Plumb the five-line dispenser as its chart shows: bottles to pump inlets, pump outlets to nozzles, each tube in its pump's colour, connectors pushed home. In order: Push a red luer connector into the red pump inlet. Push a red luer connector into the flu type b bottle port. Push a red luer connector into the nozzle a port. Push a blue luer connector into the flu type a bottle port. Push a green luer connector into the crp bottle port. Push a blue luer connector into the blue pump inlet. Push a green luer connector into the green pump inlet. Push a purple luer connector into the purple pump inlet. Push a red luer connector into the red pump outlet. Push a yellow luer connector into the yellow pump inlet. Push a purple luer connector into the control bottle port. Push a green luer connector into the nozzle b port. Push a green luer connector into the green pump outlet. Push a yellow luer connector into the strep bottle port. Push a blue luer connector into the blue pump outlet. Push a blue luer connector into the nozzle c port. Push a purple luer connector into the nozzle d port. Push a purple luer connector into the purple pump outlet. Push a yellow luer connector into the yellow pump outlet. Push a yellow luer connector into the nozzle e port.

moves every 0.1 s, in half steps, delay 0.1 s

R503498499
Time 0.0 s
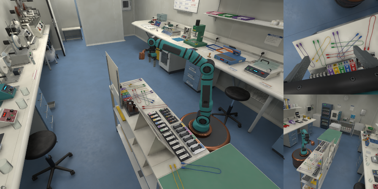C535 R526659614500600500534500406110

E495510
E483535
E467568
E453596
E448607
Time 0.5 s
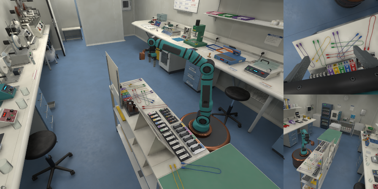C535 R526659614500600500534500406110

E453596
E468566
hold
hold
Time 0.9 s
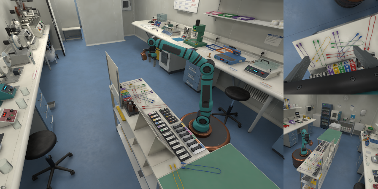C535 R526659614500600500534500406110

hold
hold
hold
hold
R496520488497498508460
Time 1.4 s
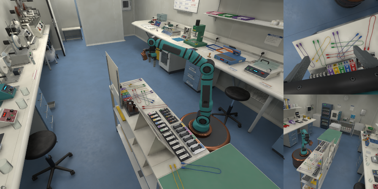C535 R526659614500600500535500406110

R487546478495496515460
R475580463491494524460
R466604453489494530460
R462618447487494534460
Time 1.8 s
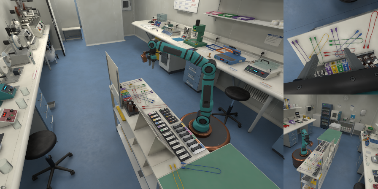C535 R523667611493600497537500407055

R463618447487494533480
R469602455488494530500
R476578464490496524500
R486548477493498517500
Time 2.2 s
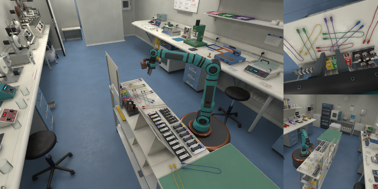C535 R517685604477597490540500408024

hold
R498506495
hold
hold
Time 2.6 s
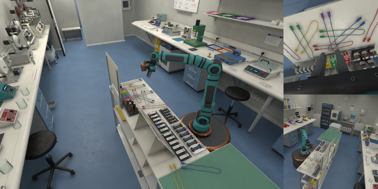C535 R516689602472595487540500408024

R503498499
hold
hold
R505496498
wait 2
R503500488501514498500
R500508480502530494500
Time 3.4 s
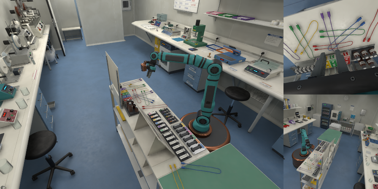C535 R516689602472595487540500408024

R497516466504550491500
R495522457504564489500
R493524452502574488500
R492526449501578486500
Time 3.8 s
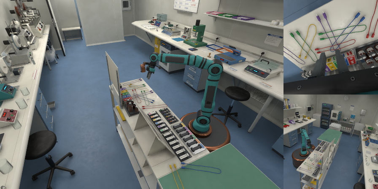C535 R515691598474596494520500402024

R493526447499580486500
R492528446498582486500
R492528447496582486500
R492528448495584487500
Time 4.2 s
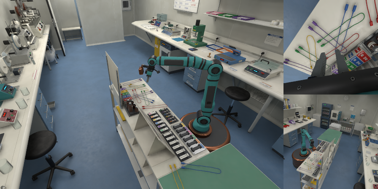C535 R514696590481598504478500402024

R492528448494582487500
R493528448492582488500
R493528448490582487500
R494528447489582489500
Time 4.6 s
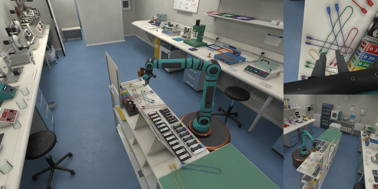C535 R512701582491599507438500421024

R492528446487582490500
R492528447486582491500
R491528447484582495500
R493526447484584496500
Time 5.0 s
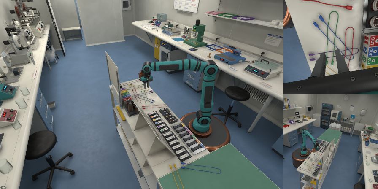C535 R510706574499600503411500455024

R494526447485584499500
R492528447486582499500
R491530446484582500500
R491528446484582502500
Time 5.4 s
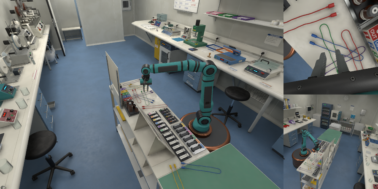C535 R509710566500600495400500499024

R491528447484582504500
R493526446485582507500
R493528447486582509500
R491526447487582510500
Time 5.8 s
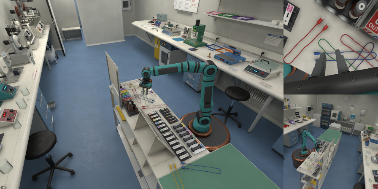C535 R507715558495599488409500541024

R491528447487582510500
R491528449488582511500
R493528449490580512500
R493524452491574514500
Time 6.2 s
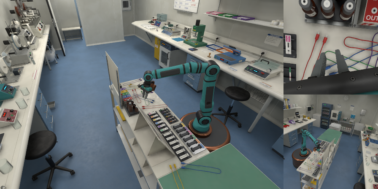C535 R505720550484598487435500576024

R493520459494564513500
R496516469495550509500
R498508480498532506500
hold
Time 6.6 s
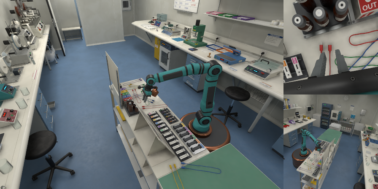C535 R504724543474596491467500595024

hold
hold
R502498501
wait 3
R502498501
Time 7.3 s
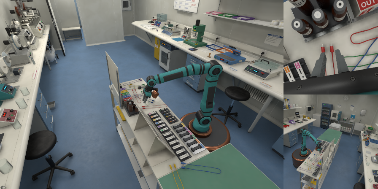C535 R504724542472596493474500597024

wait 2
R500522500
R500544500500502500500
R500568500
R500574500500504500500
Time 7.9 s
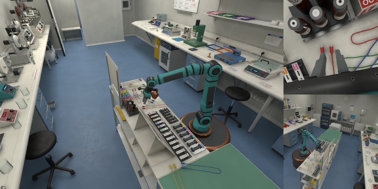C535 R503728542472596493474500597024

R502564501
R500548500
R502528500
hold
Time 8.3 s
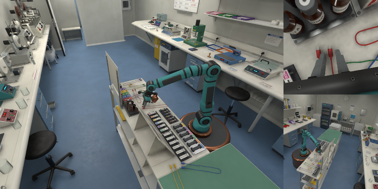C535 R503738542472596493476500597024

hold
hold
R502498499500500500476
hold
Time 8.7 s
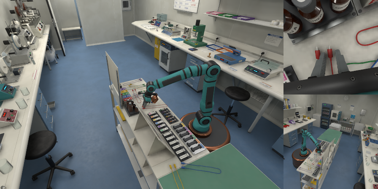C535 R503740542472596493476500597024

hold
hold
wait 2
R500478500
R500456500500498500500
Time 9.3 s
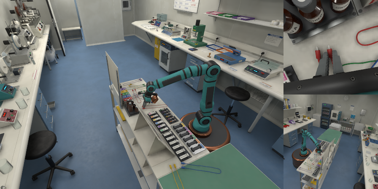C535 R503740542472596493476500597010

R500428502501486496500
R499414506504472493500
R494426509505452487500
R492448512509438484500
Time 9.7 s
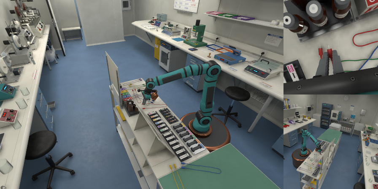C535 R503730543475596492468500595010

R489470513511428481500
R490482513514424480500
R490484513516422482500
R490484513518422483500
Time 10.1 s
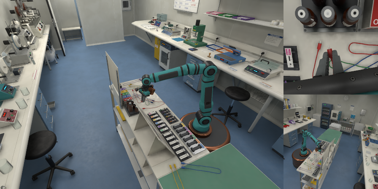C535 R501725545488599491435499576010

R489484515519422485500
R489484515521422487500
R490484514524422488500
R492484514525422491500
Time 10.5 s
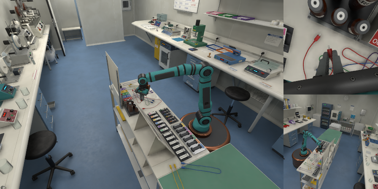C535 R499723547498600498410500543010

R490484513526422494500
R489484514524422497500
R488482514524422500500
R489482515524422502500
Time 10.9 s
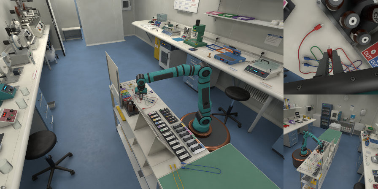C535 R497721549500599511400500502010

R490482514524422505500
R490484515523422509500
R490484514522420512500
R489484513522420514500
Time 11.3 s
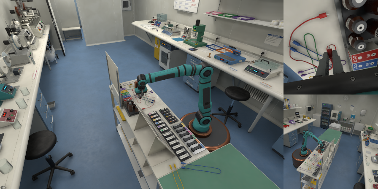C535 R495718552491597521408500461010

R489484514522422515500
R489482514520422517500
R489484514516422518500
R490482513513422521500
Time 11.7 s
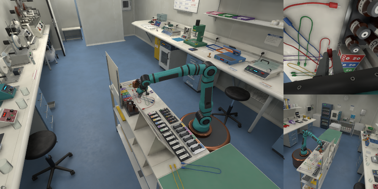C535 R493717554474593525432500426010

R490482513512422524500
R490482514509422525500
R490482515507422526500
R488484513506422526500
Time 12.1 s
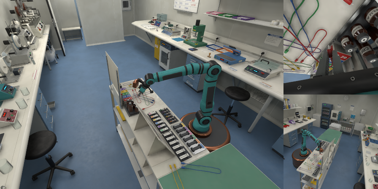C535 R491714556455588515468500405010

R485484514503424526500
R482484513501428528500
R471488510496434532500
R456492506493440538500
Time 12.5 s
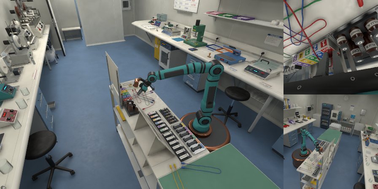C535 R489712558441581495508500400010

R439496502489448543500
R423500498486460546500
R414502496484472549500
R405504492483482549500
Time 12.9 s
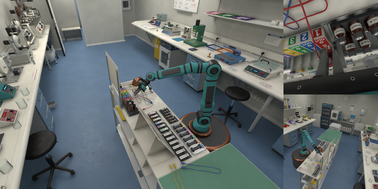C535 R479712558430566473535499406010

R402506492481490548500
R401508489480496548500
R409508488481498544500
R422508489485500539500
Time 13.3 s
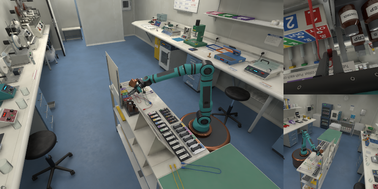C535 R464714557418543463541499409010

R446504493490500528500
R469500495
hold
hold
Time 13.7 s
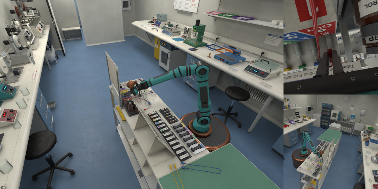C535 R455715556413529461541500409010

hold
hold
hold
hold
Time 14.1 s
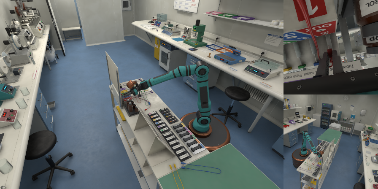C535 R455715556412528461541500409010

R503496497
hold
hold
hold
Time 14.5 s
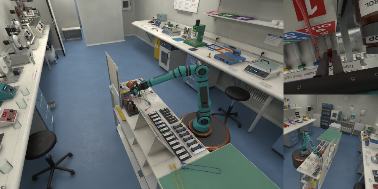C535 R455715556412528461541500409010

hold
hold
hold
hold
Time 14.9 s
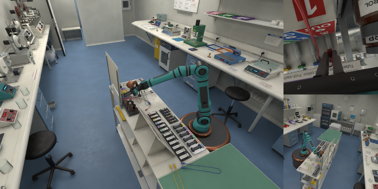C535 R455715556413528461541500409010

R504504500
R507512503499500502500
R509522504
R511526505
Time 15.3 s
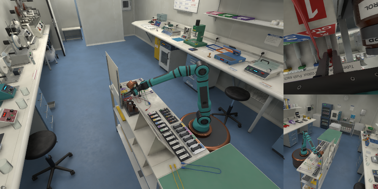C535 R455716556412528461541500409010

R509524504
R506518501
hold
R503504499
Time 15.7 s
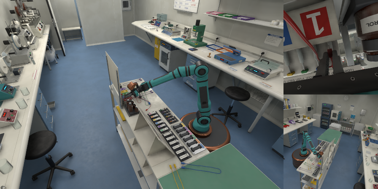C535 R456720557412527461541500409010

hold
R503498499
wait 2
R503502499
R503508499
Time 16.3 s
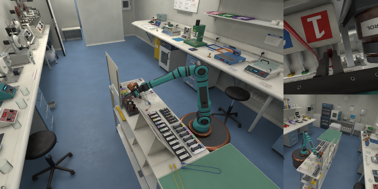C535 R456721557412527460541500409010

R503514499
R503518499
R503520499
R503524499
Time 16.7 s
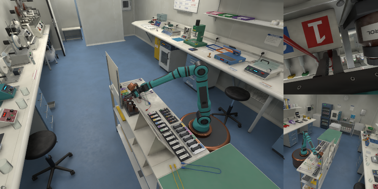C535 R456722556412527460541500409010

R503522499
hold
R503502499
R503496499
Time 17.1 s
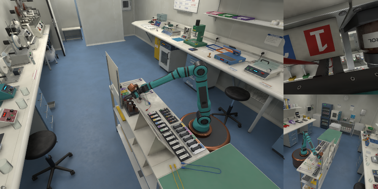C535 R456724556412526460541500409010

R503494499
hold
hold
hold
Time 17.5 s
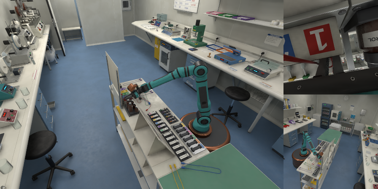C535 R456724556412527460541500409010

hold
hold
R503494499499500502510
hold
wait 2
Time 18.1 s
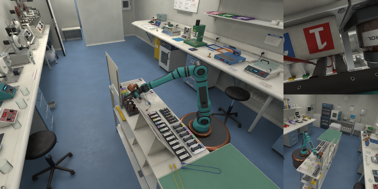C535 R456724556412527460541500409020

R514490504
R534476513
R565458521503504493500
R596444526509512480500
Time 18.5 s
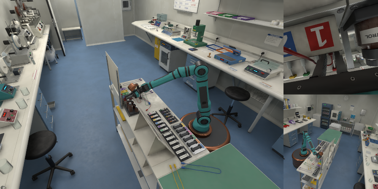C535 R459722557412527460541500409020

R607444521513516471500
R600452515512520466500
R583464508512520466500
R573472504511520466500
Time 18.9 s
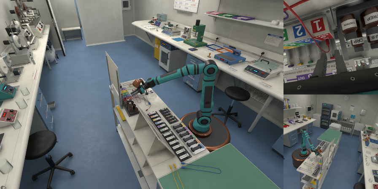C535 R474715560414541469534499406020

R569472503512520466500
R571470501511520466500
R572470502510520465500
R573470505510520463500
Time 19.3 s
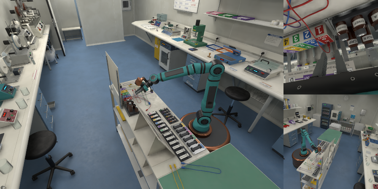C535 R484711560421558480524499403020

R582470503508522459504
R601462505509528449500
R621454506507534438500
R632450508506538432500
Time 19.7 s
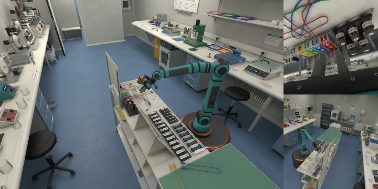C535 R497706561434575491513499401024

R628450507505538434500
R608460508503532444500
R580470504500522458500
R550482502499514474500
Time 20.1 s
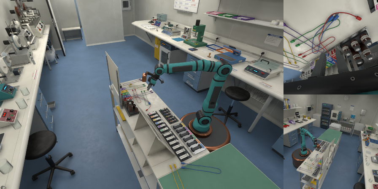C535 R515699562461592502494500400024

R524490500499506486500
hold
hold
hold
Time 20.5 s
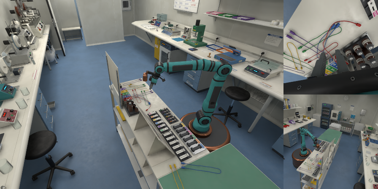C535 R520698562469595503490500401024

R501504492500514496500
R500510484499530492500
R497520472497550488500
R494526464495564485500
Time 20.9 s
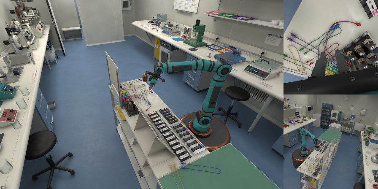C535 R519699561472596506481500402024

R493530461492572483500
R491532459490578482500
R492532458488580483500
R491532457488580484500
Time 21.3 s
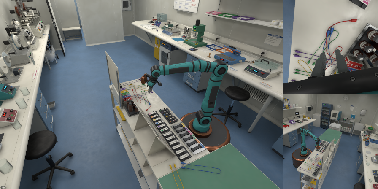C535 R518704555483598510446499416024

R493532456487580485500
R494532457485580487500
R493534456482580490500
R493532455481580492500
